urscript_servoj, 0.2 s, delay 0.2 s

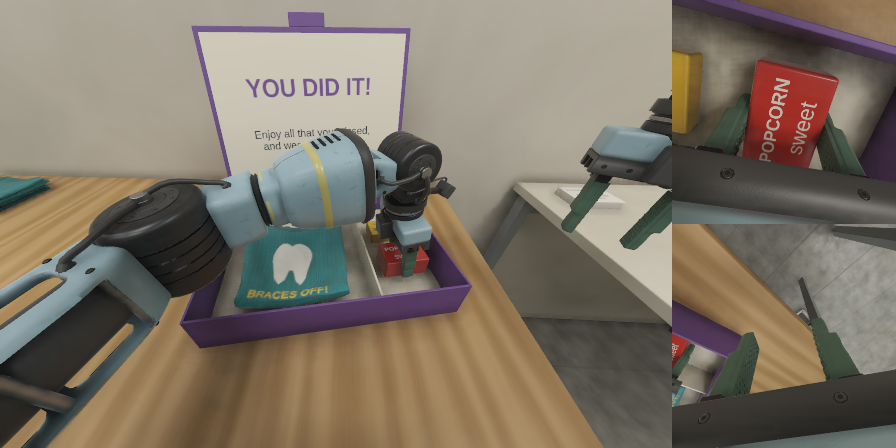R joints 156 57 -97 97 -67 107 73, 495 -337 176, -7 4 -100, -51 -86 0, 51. L joints 128 -6 -83 62 -90 89 -10, 566 -109 34, 3 -13 -99, -98 -21 0, 57. Torso joints 254. Base. Head 3 38. Camera 246 4 367, 79 4 -62, 5 -100 0
servoj([2.7289, 1.0015, -1.6986, 1.6867, -1.1678, 1.8704, 1.2700]) # right
rq_move(137) # right
servoj([2.2365, -0.0971, -1.4546, 1.0868, -1.5686, 1.5510, -0.1743]) # left
rq_move(122) # left
set_torso([0.254])
set_base([0.000, 0.000, 0.0000])
set_head([0.0519, 0.6637])

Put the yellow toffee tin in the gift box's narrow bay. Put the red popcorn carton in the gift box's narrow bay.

servoj([2.2307, -0.0939, -1.4576, 1.0941, -1.5712, 1.5461, -0.1794]) # left
rq_move(128) # left
